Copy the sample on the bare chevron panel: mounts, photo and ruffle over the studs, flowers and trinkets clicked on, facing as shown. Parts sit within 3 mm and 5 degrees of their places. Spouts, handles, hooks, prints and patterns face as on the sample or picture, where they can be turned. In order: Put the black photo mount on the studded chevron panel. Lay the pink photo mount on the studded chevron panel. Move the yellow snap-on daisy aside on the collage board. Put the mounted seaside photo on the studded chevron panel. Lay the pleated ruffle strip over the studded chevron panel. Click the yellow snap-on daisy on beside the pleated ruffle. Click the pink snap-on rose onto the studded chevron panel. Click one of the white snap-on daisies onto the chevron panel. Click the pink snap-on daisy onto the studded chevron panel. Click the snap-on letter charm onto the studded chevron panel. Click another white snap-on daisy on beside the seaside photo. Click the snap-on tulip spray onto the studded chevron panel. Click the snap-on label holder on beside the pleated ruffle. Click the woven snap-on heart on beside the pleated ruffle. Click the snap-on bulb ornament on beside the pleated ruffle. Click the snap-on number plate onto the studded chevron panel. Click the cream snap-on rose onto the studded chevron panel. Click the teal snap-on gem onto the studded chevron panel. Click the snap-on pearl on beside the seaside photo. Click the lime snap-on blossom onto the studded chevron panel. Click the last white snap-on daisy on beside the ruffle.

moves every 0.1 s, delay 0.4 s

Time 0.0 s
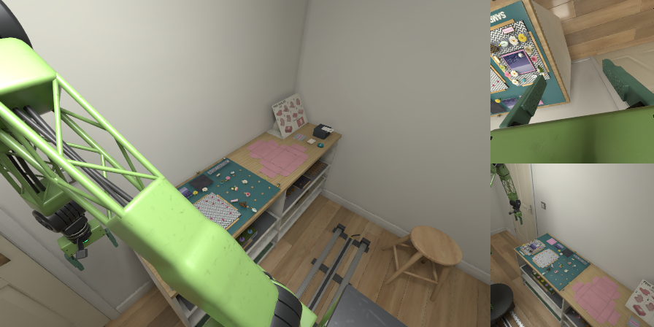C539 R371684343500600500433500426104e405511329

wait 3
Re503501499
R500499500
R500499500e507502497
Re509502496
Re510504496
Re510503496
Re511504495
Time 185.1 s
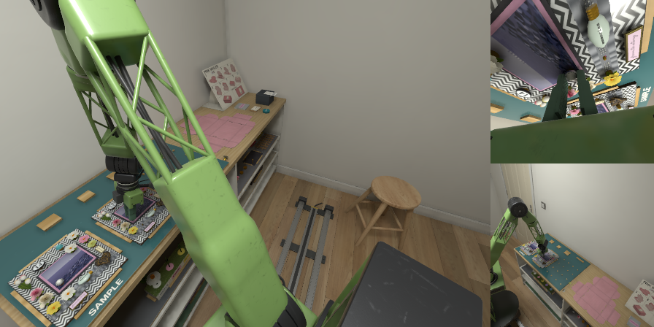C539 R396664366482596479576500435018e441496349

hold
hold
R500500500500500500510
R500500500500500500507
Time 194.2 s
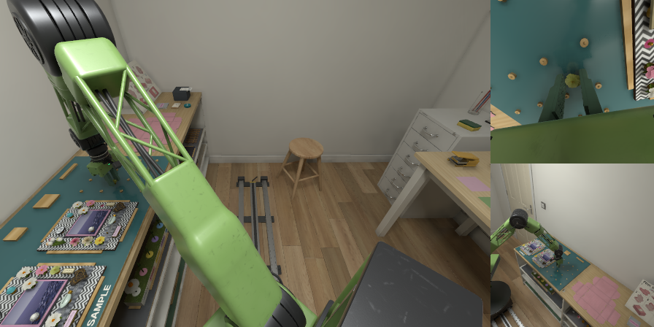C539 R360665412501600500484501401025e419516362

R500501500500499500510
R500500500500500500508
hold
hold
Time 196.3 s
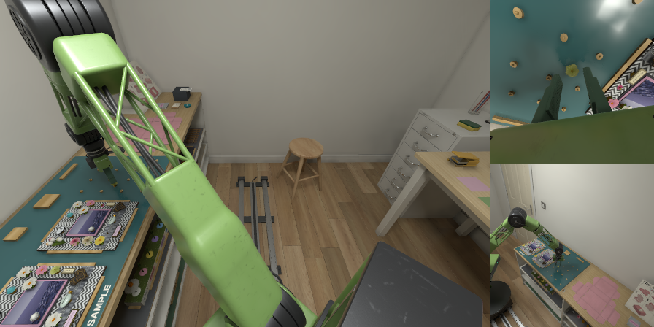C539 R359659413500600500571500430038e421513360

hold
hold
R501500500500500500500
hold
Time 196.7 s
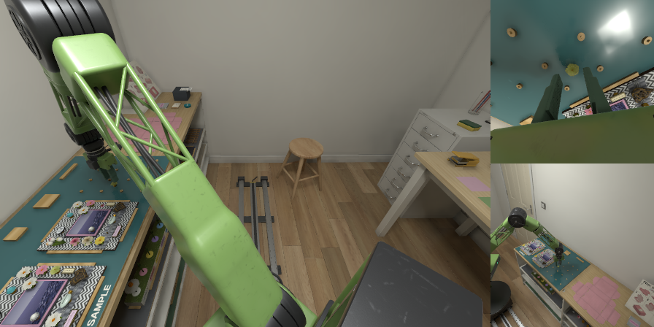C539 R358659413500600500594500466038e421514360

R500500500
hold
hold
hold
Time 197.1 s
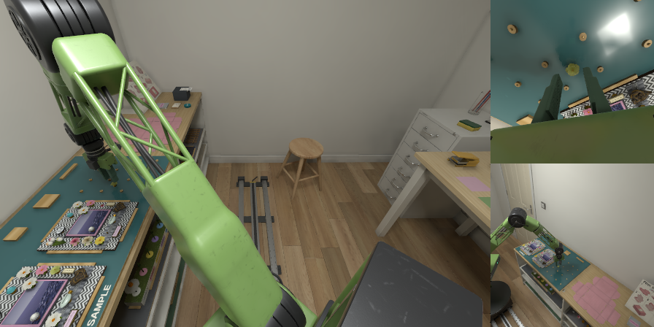C539 R358659413500600500595500468038e421514360

R500505500500497500500
R500511500500495500500
R500515500
R500515500
R500511500
R500507500
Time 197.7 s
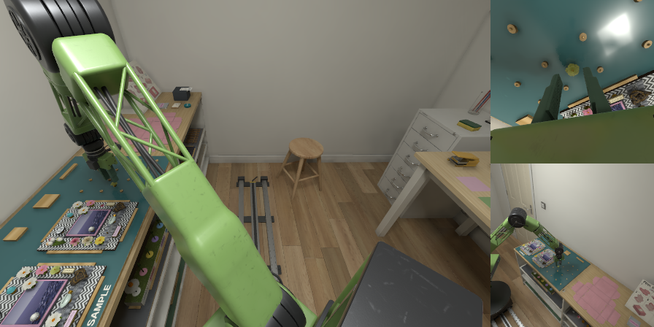C539 R358659413500600500595500470038e420514360

hold
hold
R500500500500500500483
hold
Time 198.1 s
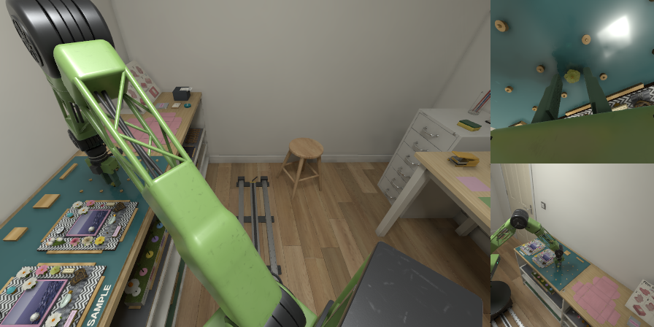C539 R358665412500600500596500472038e418517362

hold
hold
hold
hold
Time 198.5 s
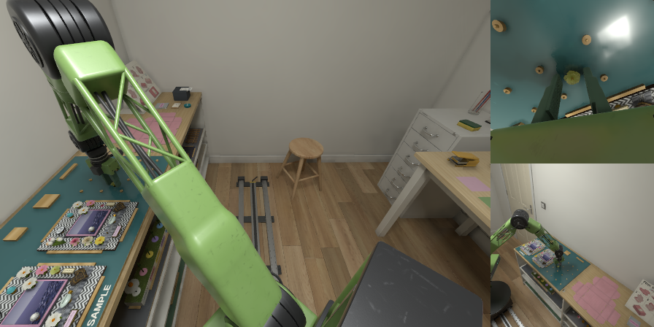C539 R358666412500600500596500472038e418517362

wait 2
R500495499500501500500
R500488497500504500500
R500478491500513500500
R501473485500523500500
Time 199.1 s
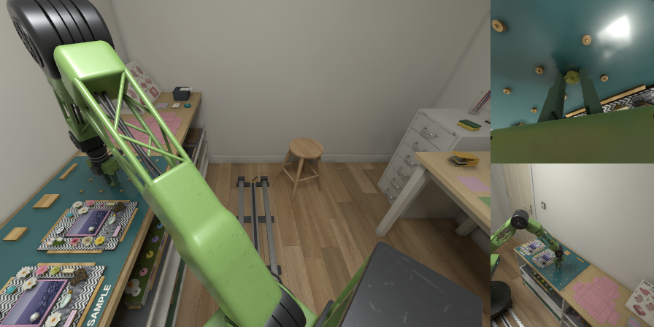C539 R358666412500600500596500472026e418517362

R502479480500531500500
R502489477500536500500
R501497474500538500500
R501498474500539500500
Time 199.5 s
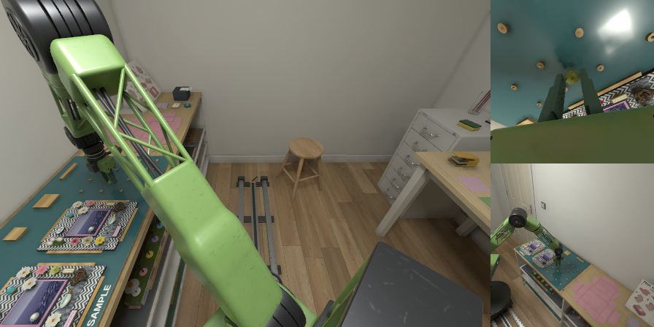C539 R358660410500600500591500460026e420514360

R502500474499539500500
R502501475499539500500
R502500475500539500500
R501502476500536500500
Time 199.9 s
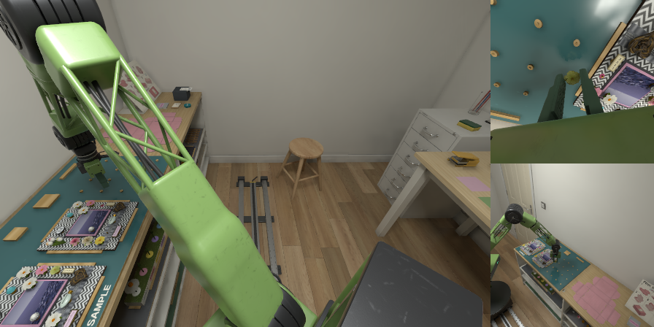C539 R359655400500600501558501419026e422508352

R501507478500533500500
R501509485500524500500
R501509492499513500500
R500506497499505500500
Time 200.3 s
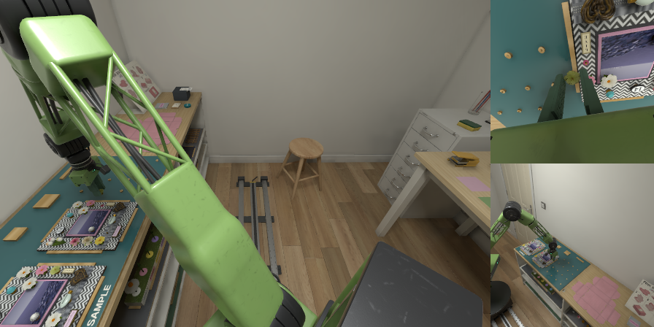C539 R360655389500600500505500400026e423505346

R500503499
hold
R500500500
hold
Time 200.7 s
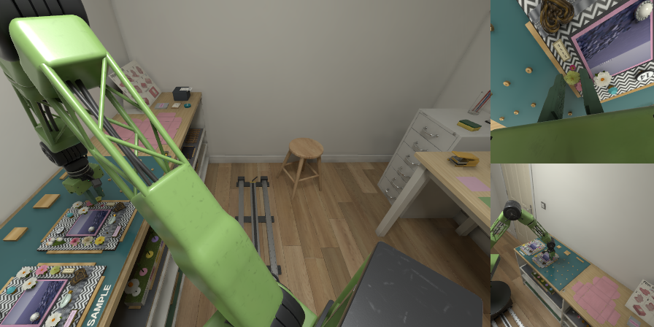C539 R360658384500600500476500403026e421505344

hold
R500504500
R500509500
R500510500
R500508500
R500509500
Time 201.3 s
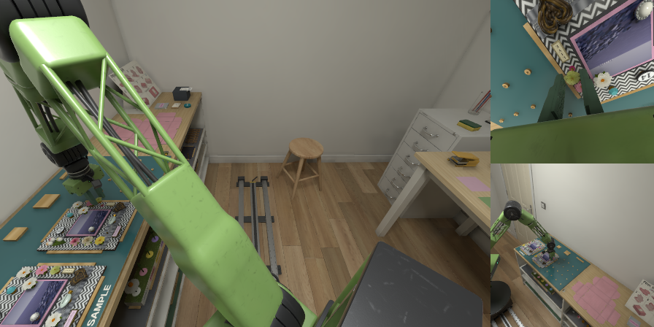C539 R360659383500600500475500403026e421505344

R500510500
R500506500
R500504500
R500502500
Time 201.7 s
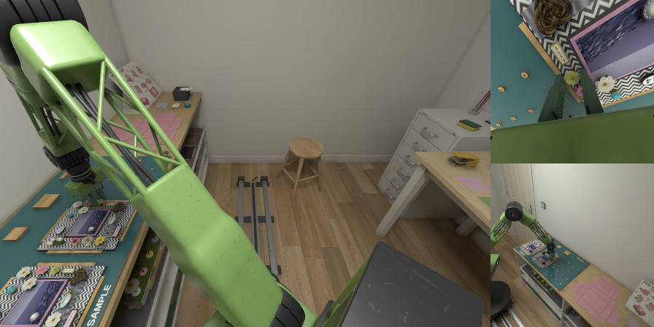C539 R360662383500600500475500403026e419507345

R500501500
R500500500
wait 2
R500500500500500500510
R500500500500500500507
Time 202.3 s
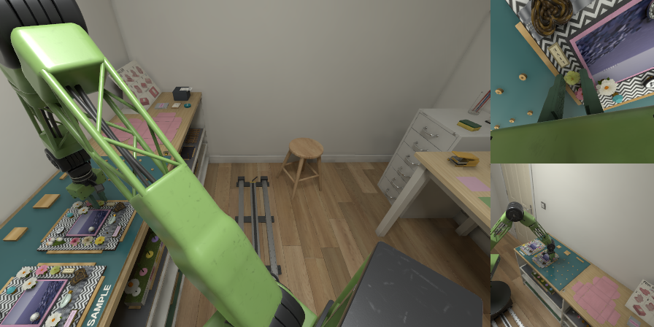C539 R360664383500600500475500403026e418508346

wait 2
R500497500
R500491500
R501484502500499500500
R502480506499497500500
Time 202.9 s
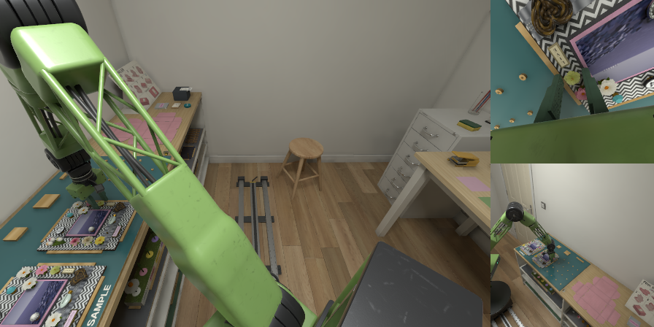C539 R360664383500600500475500403033e418508346

R506484516498491500510
R511492530495483500500
R515499541493478501500
R517500546493475502500
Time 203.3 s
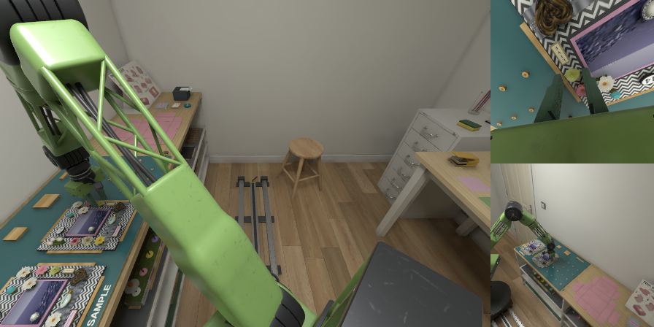C539 R361661384500600500476500403033e420506345

R518499546493474502500
R518500548493473503500
R518501549492473504500
R520499551492471505500
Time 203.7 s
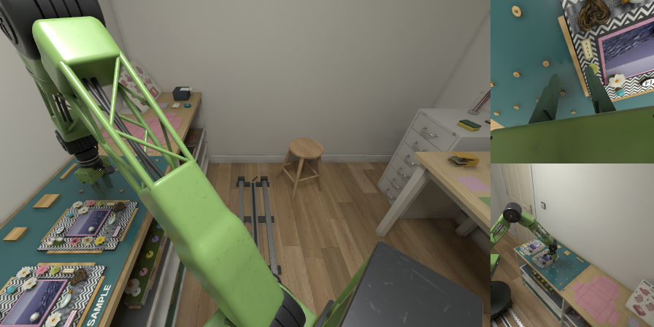C539 R365656395500600493497493400043e425506352

R520500553492470506500
R521500555491470507500
R521500557491469508500
R522500558491469510500
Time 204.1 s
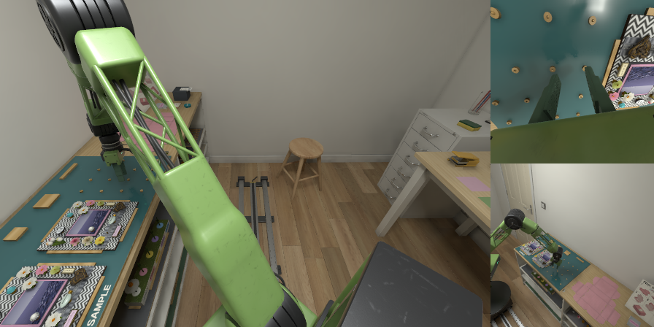C539 R372656415501598482536483408043e429512368

R522499557491470511500
R522500558491470512500
R521500557491470512500
R520500553491473512500
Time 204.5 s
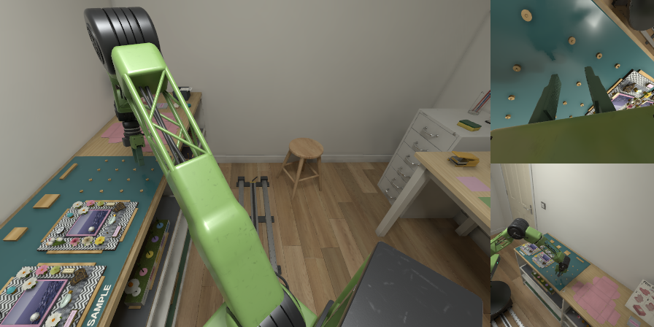C539 R381656439502595470574478436043e435523386

R517500546492476512500
R512502533494483509500
R507505518497491505500
R502506507499496502500
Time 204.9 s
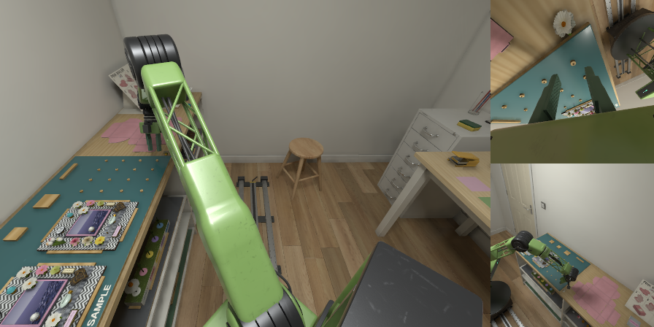C539 R390655463502590457597487477043e440539405

hold
hold
R500500500
hold
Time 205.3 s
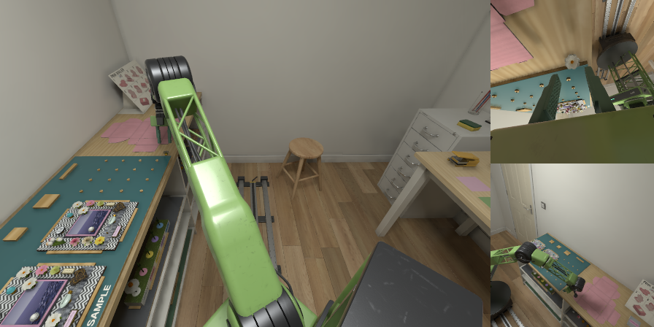C539 R396656478502586450600499503043e443553417

hold
hold
R500506497
R500512494
R500516491
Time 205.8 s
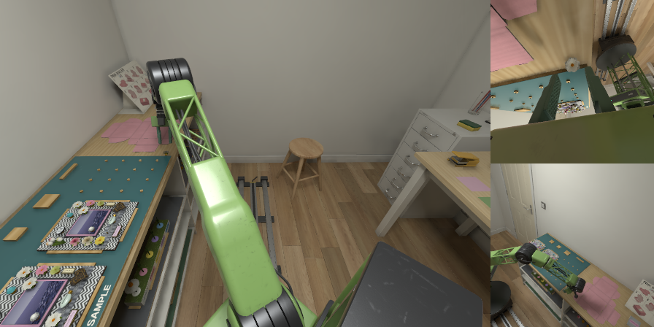C539 R396657479502586450600500505043e443554417

R501518489
R501518489
R500516491
R499511494
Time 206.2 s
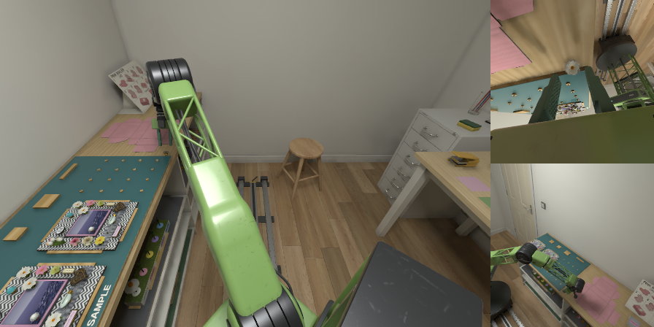C539 R396660477502586450600500505043e443554417

R500507495500499500500
R500503498
R500501500
R500500500500500500484
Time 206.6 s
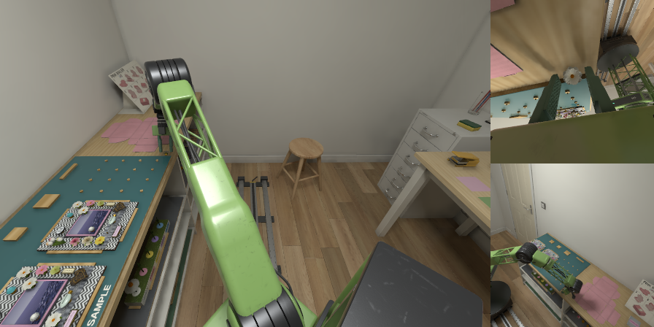C539 R396667473502586450600500505043e442554417

R500500500
hold
hold
hold
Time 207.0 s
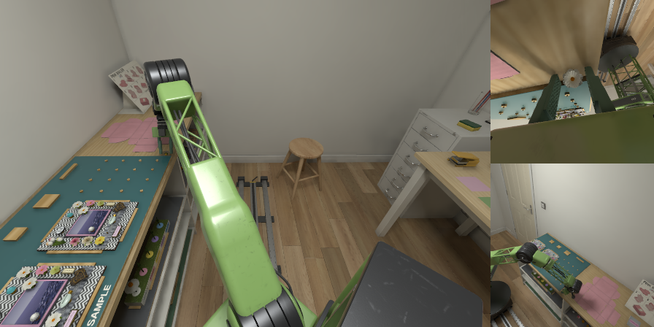C539 R396668472503586450600500505043e441554417

hold
hold
hold
R500497502
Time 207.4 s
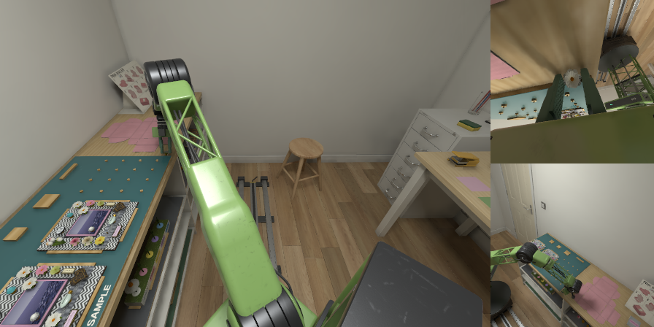C539 R396668472503586450600500505030e441554417

R500493503
R499489499502501499500
R497485492504503498500
R494478479508506496500
R492472468513508493500
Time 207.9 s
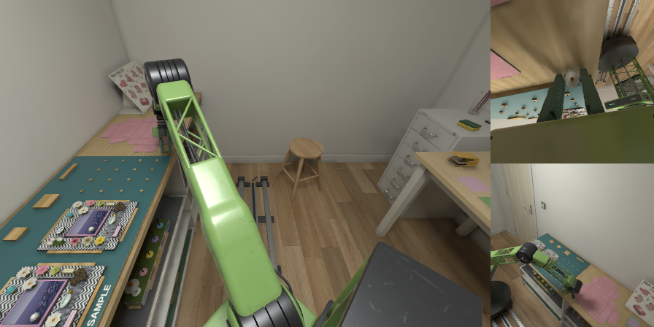C539 R396668473503586450600500505028e441554417

R489475457517511491500
R487486451521514491500
R487496449522515491500
R487497450521514493500
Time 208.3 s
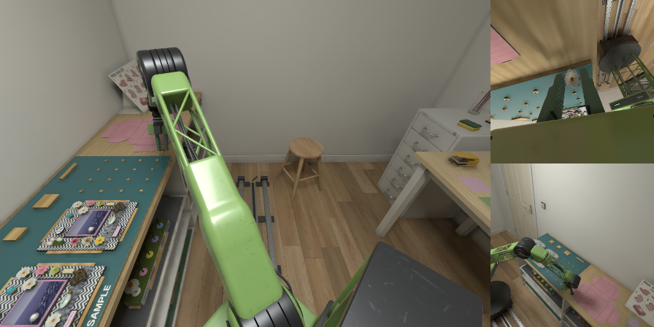C539 R395660467504590457600495499028e441546411

R487500454520513494500
R488501458519512496500
R489502461517512497500
R490504464516511497500
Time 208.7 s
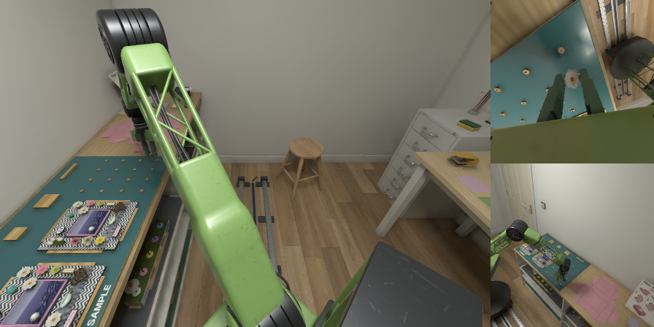C539 R390655449509598481597487479028e438522387

R491509467515510498500
R491514470514509499500
R493516474512508499500
R495513481508506500500
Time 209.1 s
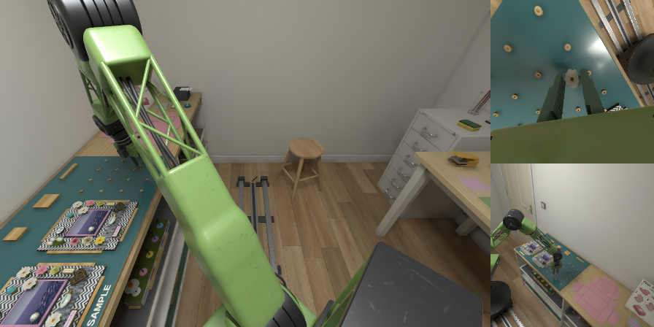C539 R385656429515598509589491456028e432511368

R498509489504504500500
R499504496502502500500
R499503498
hold
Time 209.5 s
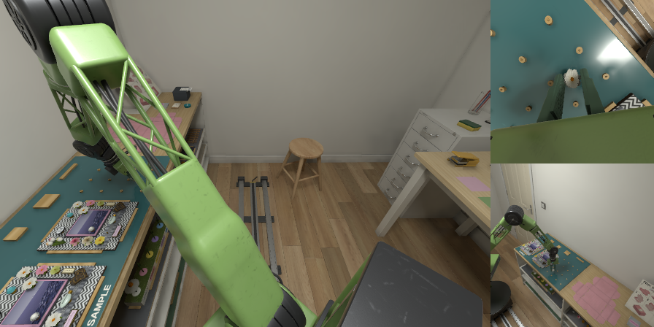C539 R381662416519595526583499444028e425509357

hold
hold
R500503500
R500506500
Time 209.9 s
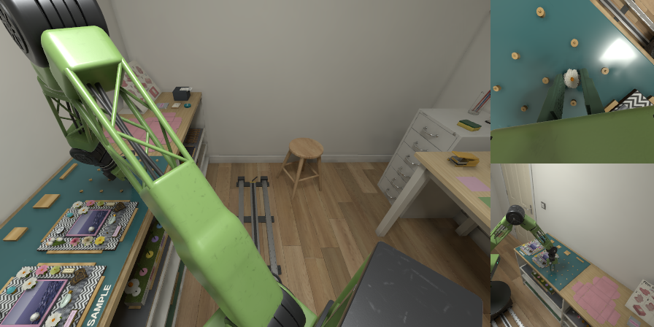C539 R381663414519594528582501442028e422510355

R500506500
R500504500500500500514
hold
hold
hold
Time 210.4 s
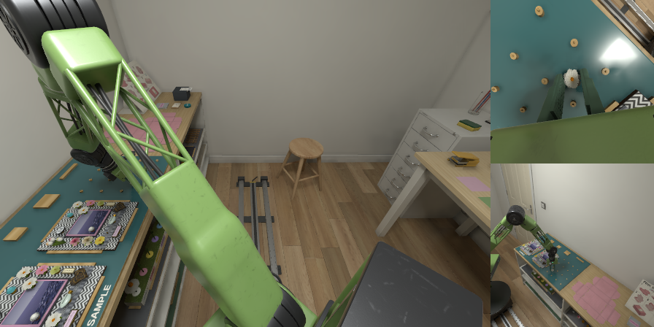C539 R381665414519594528582500442028e421511355

hold
hold
hold
hold
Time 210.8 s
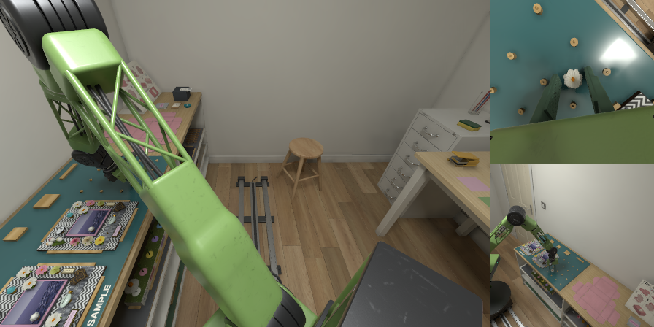C539 R381666414519594528582500442042e421511356

R500495500
R500489500
R500482500500503501500
R500481500499508504500
R500487499497518509500
R499496499496528513500
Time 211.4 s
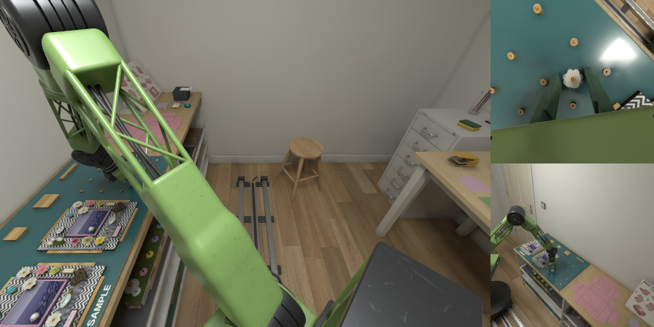C539 R381665414519594528582500442042e421511355

R498501498493537515500
R499501498491542515500
R499500498491540513500
R498501498492534510500
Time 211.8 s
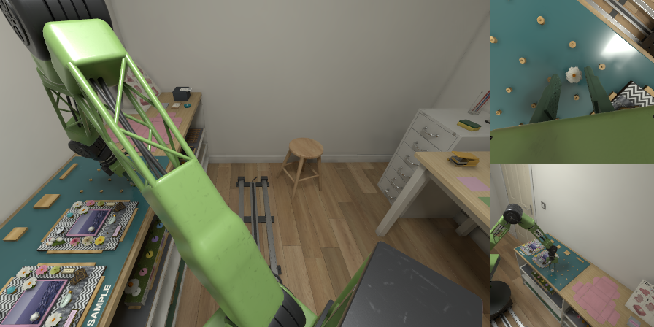C539 R381658414516596524573504432042e426507354

R499500499494522506500
R500500500496510503500
R500500499498504501500
hold
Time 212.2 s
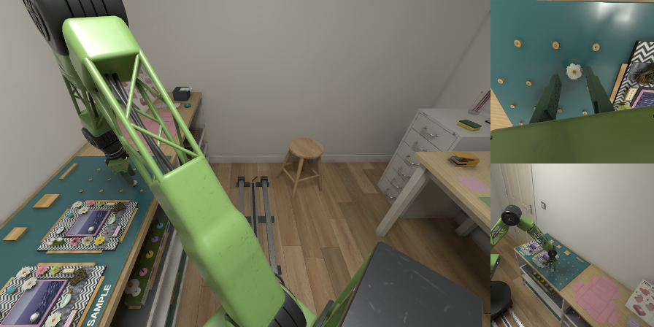C539 R380659413505600507523505403042e431506359

hold
hold
hold
R500505500500499500500
